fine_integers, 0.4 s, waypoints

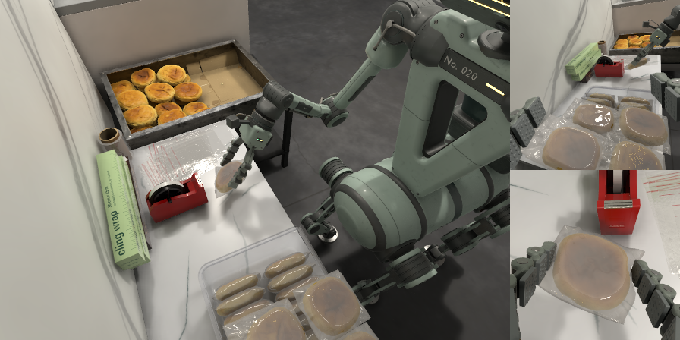R 558 -217 97, 64 12 -76, -12 -96 -25, 88. L 540 328 303, 37 -92 -14, -92 -38 5, 116. Camera 689 259 729, -25 -56 -79, -90 43 -2
55845,-21713,9700,-27545,3027,-9894,8790,53985,32792,30269,16181,-10386,13664,11599

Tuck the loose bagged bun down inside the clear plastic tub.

55639,-16270,12383,-26987,8213,-6309,8700,53980,32808,30290,16174,-10385,13668,11600
